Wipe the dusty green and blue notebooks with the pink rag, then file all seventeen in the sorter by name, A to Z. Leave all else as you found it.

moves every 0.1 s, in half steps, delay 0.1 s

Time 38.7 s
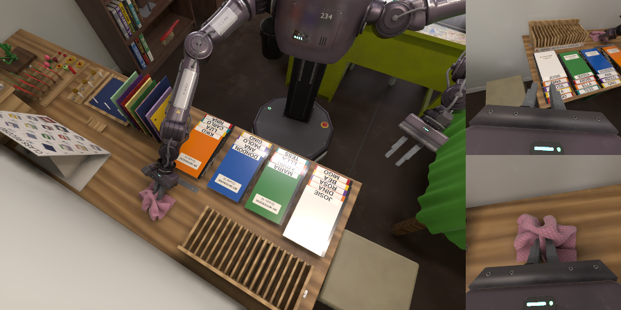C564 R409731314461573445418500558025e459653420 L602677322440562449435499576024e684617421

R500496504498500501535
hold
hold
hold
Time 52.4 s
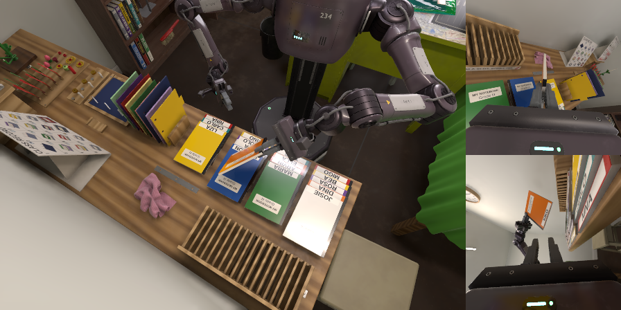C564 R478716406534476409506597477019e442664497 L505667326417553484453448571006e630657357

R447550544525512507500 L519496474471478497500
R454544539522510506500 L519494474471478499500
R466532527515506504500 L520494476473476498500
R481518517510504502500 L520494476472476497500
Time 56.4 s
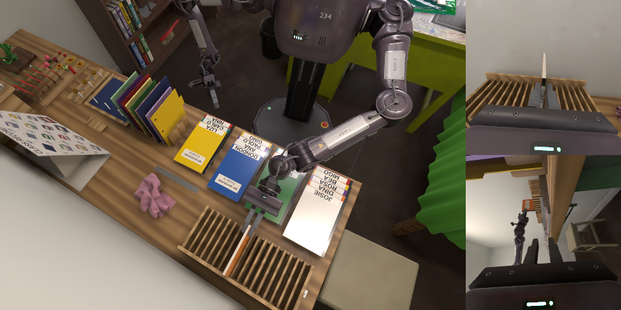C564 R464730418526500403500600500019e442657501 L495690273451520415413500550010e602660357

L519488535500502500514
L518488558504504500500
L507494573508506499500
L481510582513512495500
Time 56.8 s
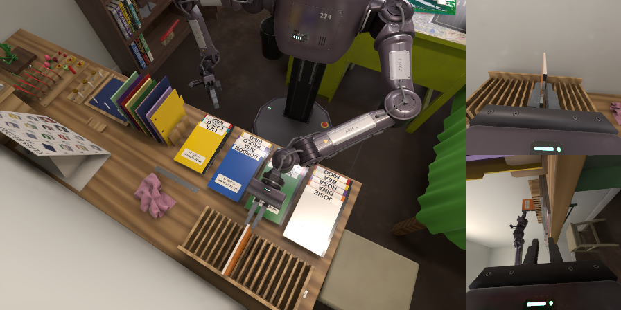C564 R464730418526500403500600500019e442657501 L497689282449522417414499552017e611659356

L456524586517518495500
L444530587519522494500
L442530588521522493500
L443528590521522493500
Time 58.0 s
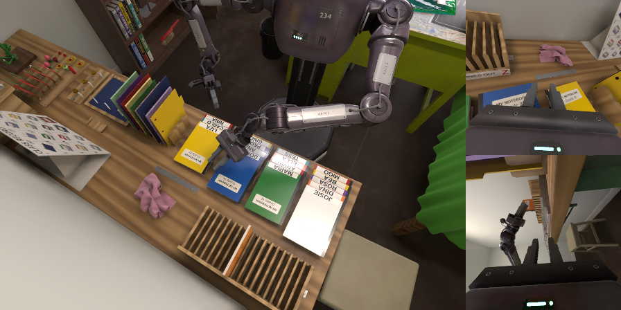C564 R464730418526500403500600500019e442657501 L462708341427560466445480581024e588668363

L447528590521522493500
L447528590519520494500
L450526587519520494500
L463518570516516496500
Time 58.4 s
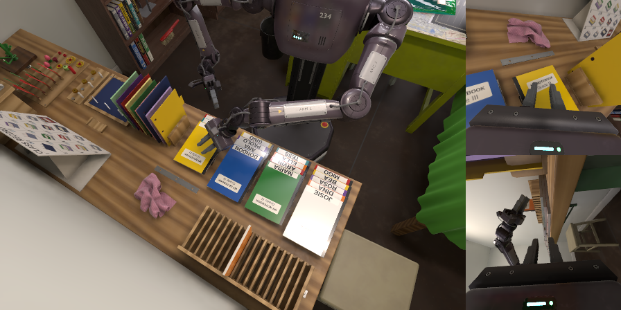C564 R464730418526500403500600500019e442657501 L450715360427567487457469585024e575669370

L475512548511512495500
L490506524
L499498507
L504498500501500502500
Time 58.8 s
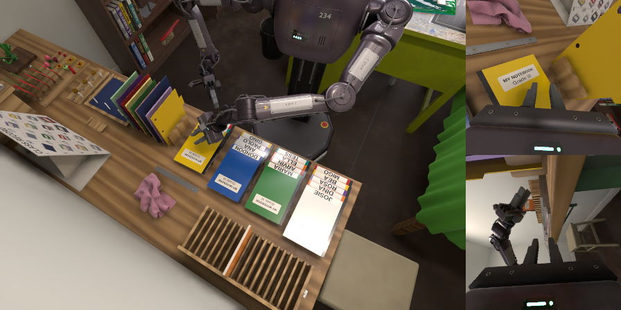C564 R464730418526500403500600500019e442657501 L444717369428570497462464586024e570668373

hold
L503498501
hold
hold
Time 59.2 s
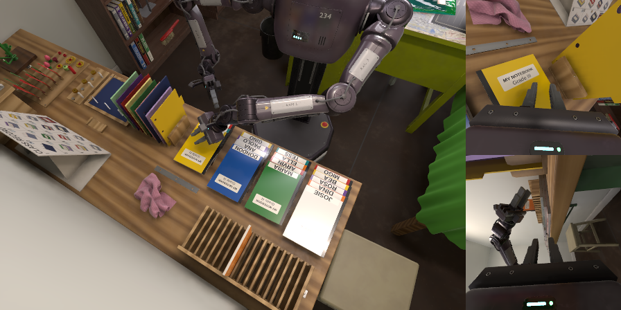C564 R464730418526500403500600500019e442657501 L444717369428569498463464585024e570669373

R506500493 L504528500
R508500483 L504554500
R510500472 L504548500
R513500464 L503522503
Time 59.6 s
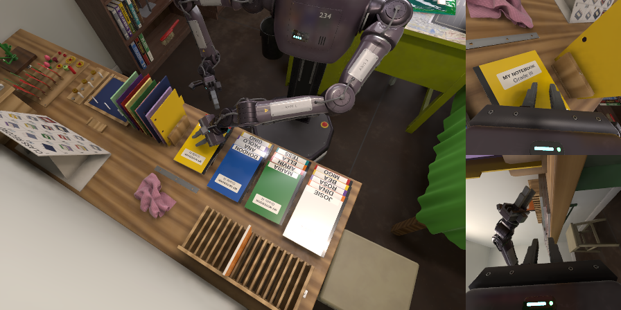C564 R464730415526500403500600500019e442658500 L445725369428569498462464585024e570672375

R513500469 L511508515
R508500479 L520506531
R505500491 L531506548
L538506564
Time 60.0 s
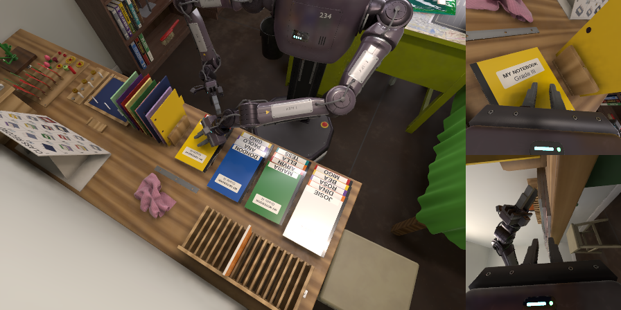C564 R466730409526500403500600500019e442659499 L447726373427569497463464585024e574675373

L543506571
R500498500500500500480 L542506569
R501498497 L535506557
R504498494 L525506539
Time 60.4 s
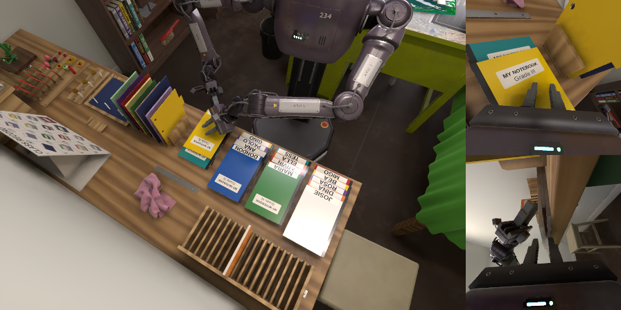C564 R466730409526500403500600500019e442659499 L455726387427569497463464586024e581679372

L515506520
L508506509
hold
R502498499
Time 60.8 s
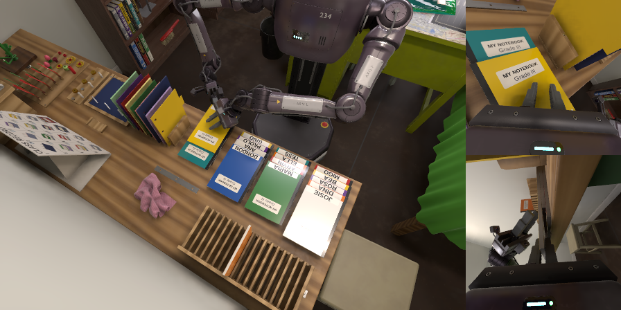C564 R467730408526500403500600500007e442659499 L457726390427569497463464585024e582680372

hold
hold
R502492499 L506490504
R502484499 L505472502
R502470499 L507448495506502499500
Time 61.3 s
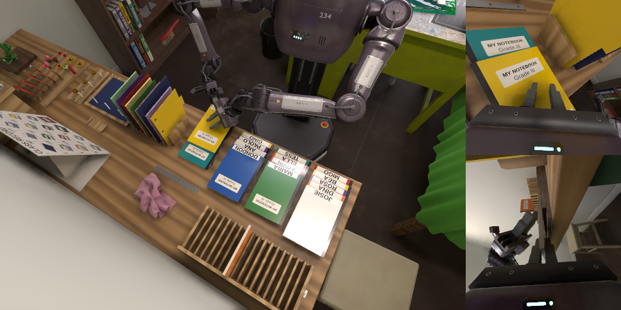C564 R466729408526500403500600500007e442658500 L457724391428569497463464585024e581679371

R506460499 L514436487511502500500
R514456496496498500500 L529438470516502502500
R520456491493498499500 L543444458519502503500
R530458485490496498500 L557450450519500503500
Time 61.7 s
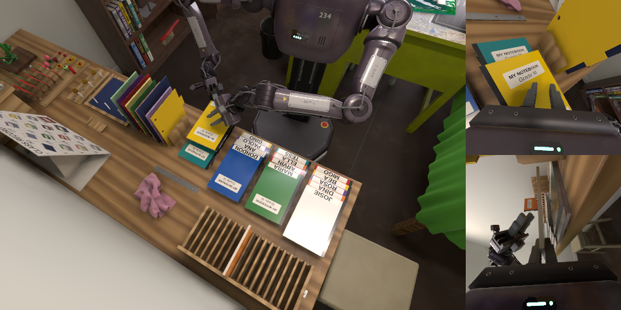C564 R468722407526498404501600499006e441653501 L462712386427568505464456582024e584676368

R540460481488496498500 L564450447517500504500
R545464479486494497500 L570448444516500502500
R546466476483494496500 L574446445513500501500
R545466472483494496500 L572442445512500502500
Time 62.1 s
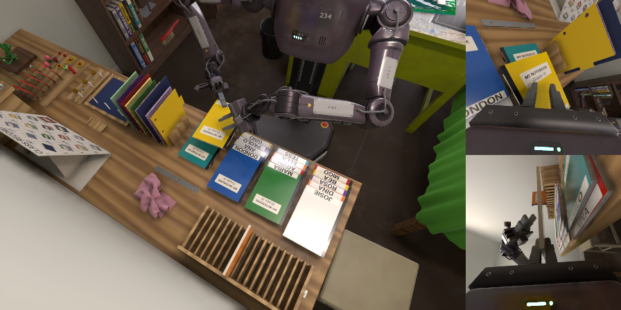C564 R478713402530488406503599488006e441655500 L478700372426566514465444575024e601673361

R542466471484494498500 L570440444512498502500
R538466471483494496500 L566438446512498502500
R533466471482494494500 L561438450512498502500
R529466470481492497500 L555438455510498502500
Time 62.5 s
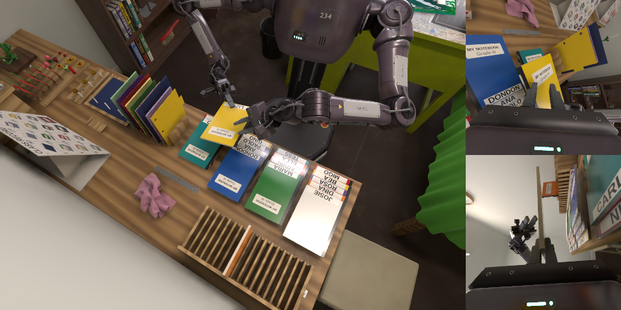C564 R486706395534475409507597476006e441661497 L492686360425563518464438570024e612668358

R525466467481492497500e499530472 L549440457510498502500
R523466466481494495500e501534467 L544440462510498502500e528462488
R520466465481494495500 L541442463508496503500e530454489
R518468466481492495500 L538446466508496503500e531452491
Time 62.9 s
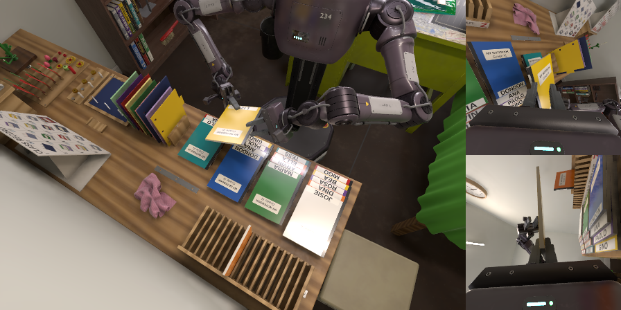C564 R490699387538462416512592463006e442668491 L502673351423560521464432564024e620661356

R519468468481492497500 L535448470508498503500e525456493
R517470469481494497500 L532450473508498503500e516472497
R514472472483494496500 L529458477510498502500
R512480482488496497500 L523468482508498503500
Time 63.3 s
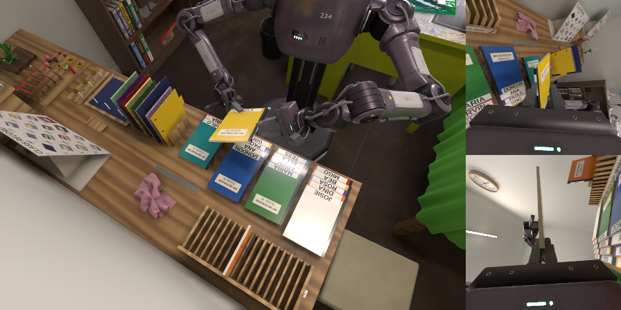C564 R494692380541450424517586452006e443675484 L508663344421557523464427559024e625654355

R509488490493498499500 L515480489505500502500e509486501
R505494496 L508490499
hold
hold
